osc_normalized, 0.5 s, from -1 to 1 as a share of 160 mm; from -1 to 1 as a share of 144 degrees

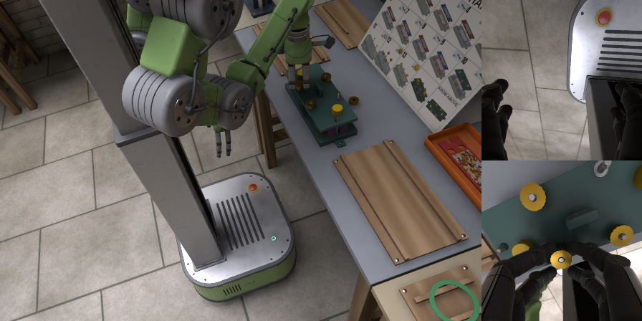R 316 -17 892, 0 0 -100, -36 -93 0, 13, tips 18 -14 147, 18 15 147, -18 15 147, -18 -15 146. L 66 215 526, -24 12 -96, -2 -99 -12, 126, tips 18 74 147, 18 -74 147, -18 -74 147, -18 74 147. Base. Camera 21 -769 1601, 7 62 -78, 94 -30 -15

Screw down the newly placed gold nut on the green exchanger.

[-0.003, 0.000, -0.037, -0.001, 0.000, 0.428, 0.94, 0.000, 0.031, 0.000, 0.000, -0.042, 0.004, 0.000, -0.031, 0.000, 0.000, 0.026, 0.002, 0.000, 0.000, 0.000, 0.000, 0.000, 0.000, -1.00, 0.000, 0.000, 0.000, 0.000, 0.000, 0.000, 0.000, 0.000, 0.000, 0.000, 0.000, 0.000, 0.000, 0.000, 0.000]
